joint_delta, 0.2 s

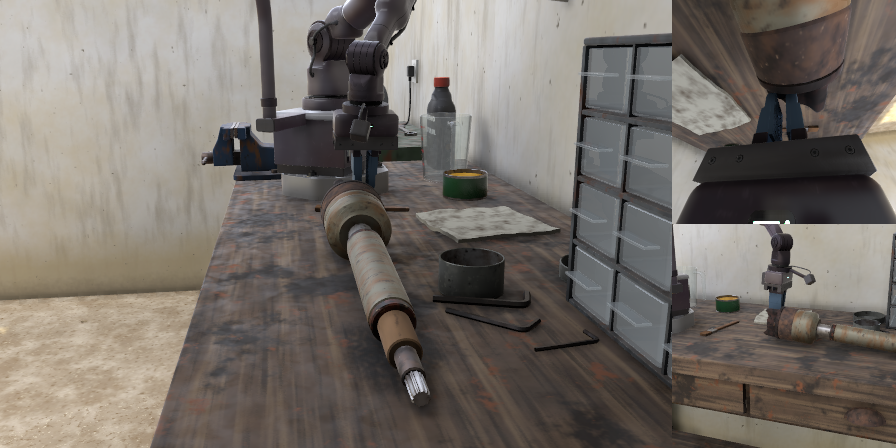R joints 23 58 -48 98 49 54 -32, 223 -354 980, -7 6 -100, -87 -50 3, 9. Camera 626 -1290 1169, -42 87 -25, 90 43 -2

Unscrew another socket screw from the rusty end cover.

R402567434482424490613491
